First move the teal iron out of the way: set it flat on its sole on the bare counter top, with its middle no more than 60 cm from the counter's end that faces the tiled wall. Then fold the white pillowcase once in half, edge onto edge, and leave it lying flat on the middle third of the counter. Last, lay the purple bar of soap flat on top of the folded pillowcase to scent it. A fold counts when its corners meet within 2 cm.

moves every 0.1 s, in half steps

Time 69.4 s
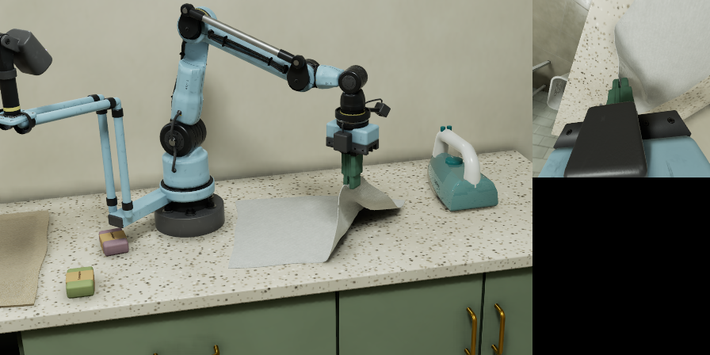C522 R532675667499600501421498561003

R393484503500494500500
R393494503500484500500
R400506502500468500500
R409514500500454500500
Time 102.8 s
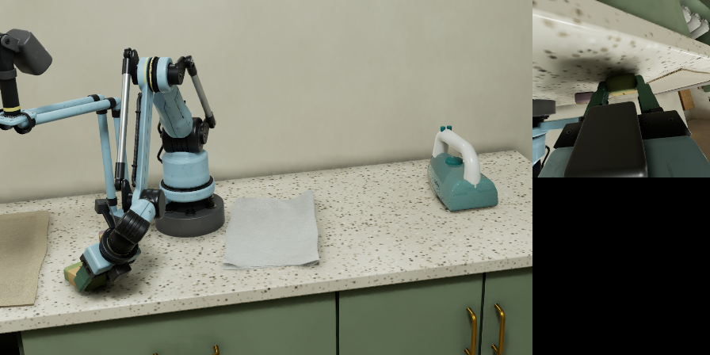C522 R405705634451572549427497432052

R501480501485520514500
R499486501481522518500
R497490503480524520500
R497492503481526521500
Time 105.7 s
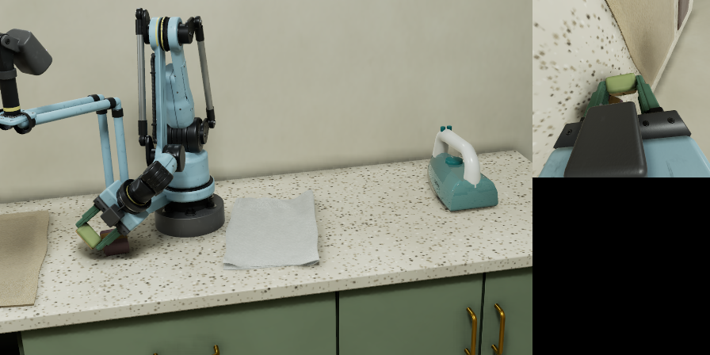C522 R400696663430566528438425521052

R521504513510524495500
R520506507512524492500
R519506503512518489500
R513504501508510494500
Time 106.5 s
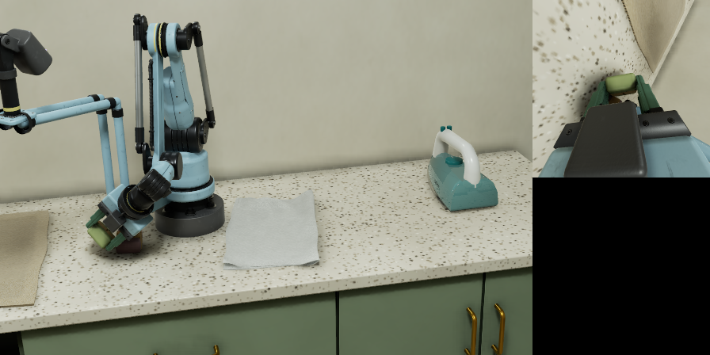C522 R404697665440566544437426524052

R511506499514496481500
R515508498518492476500
R518508495516490476500
R519508493513488477500
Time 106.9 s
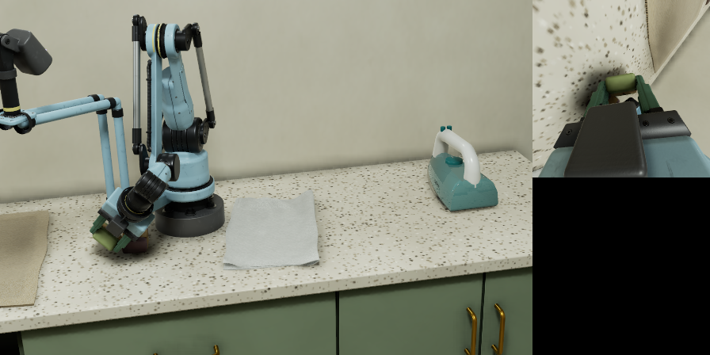C522 R408699665448570549424436512052

R518506492511484478500
R518504489510484477500
R518504486507484477500
R516502485504484477500
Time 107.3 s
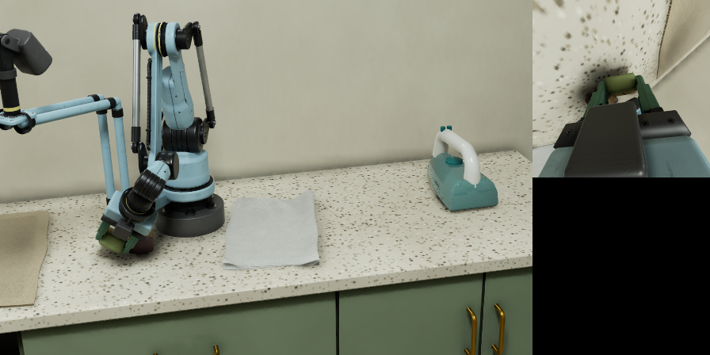C522 R411700662454575548414449499052

R515502484503484479500
R515502484504484477500
R516502485507482477500
R518502489509482478500
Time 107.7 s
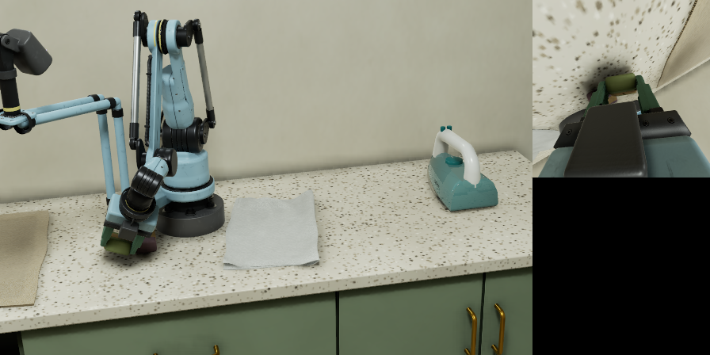C522 R414700659461580546408464486052

R518504489509480481500
R518504489509480478500
R518504489509480478500
R516502491507480480500
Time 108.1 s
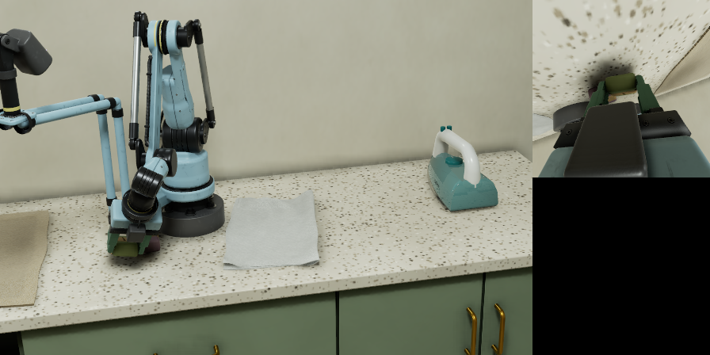C522 R418701657467583546407479471052

R516502491506480481500
R519502493506480484500
R521502495506482487500
R521502495505482488500
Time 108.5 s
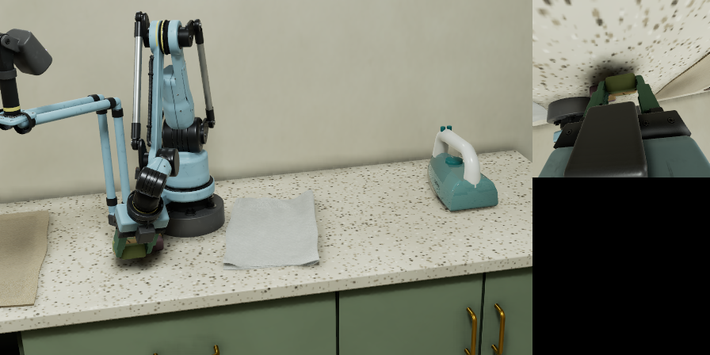C522 R422702656470584545410490458052

R521500495505482488500
R521500495505482488500
R520500496504484490500
R511500499502490494500
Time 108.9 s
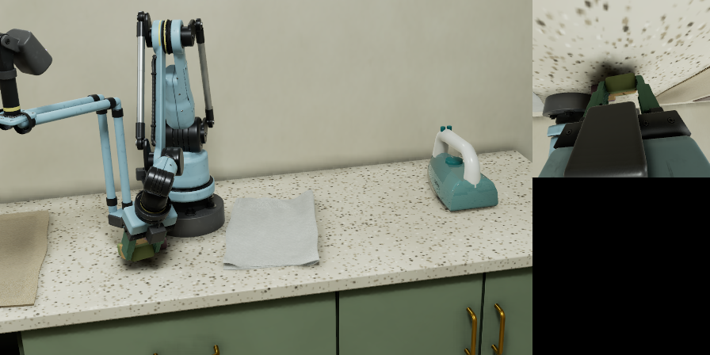C522 R426702655471585544415498447052

hold
R500500500
R500500500500500500500
hold
R502498491
R508494475499500499500
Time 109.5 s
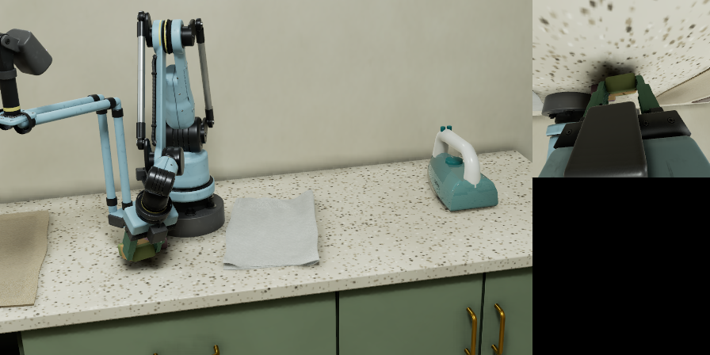C522 R426702654471585543416499446052

R505492464499496501500
R495492458500492503500
R473498452505488507500
R452502449510482509500
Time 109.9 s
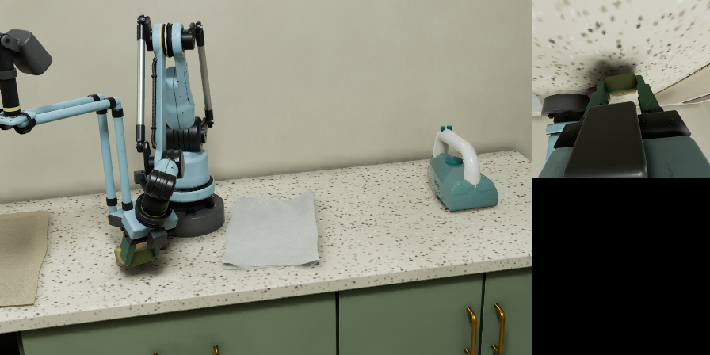C522 R425701646467584543419498442052

R440506447513478512500
R442508451516480512500
R447512458515482510500
R451514462513484509500
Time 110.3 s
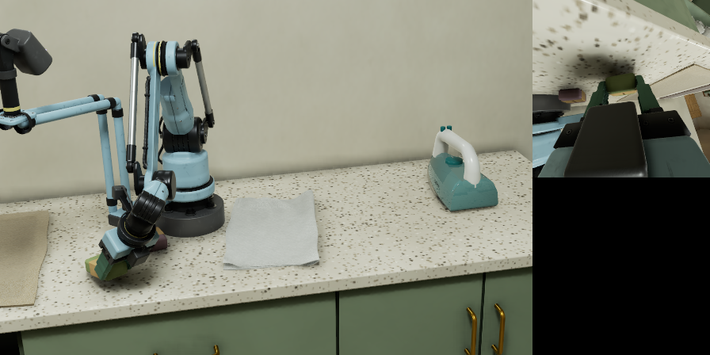C522 R413702636455577546428499431052

R463512470510488509500
R478512480507492507500
R490510491
R496510496
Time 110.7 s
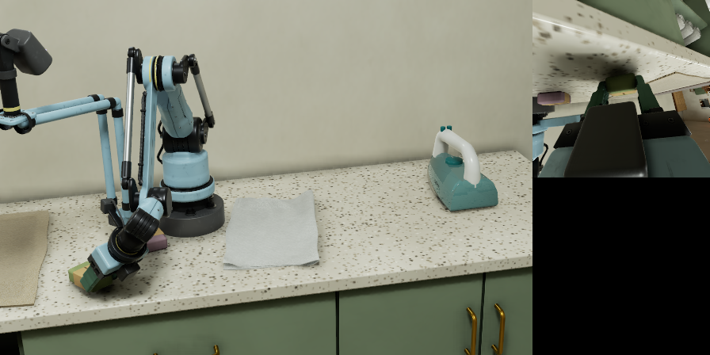C522 R408705631449572547432499427052

R499508499
R500506500
R500504500500500500521
hold
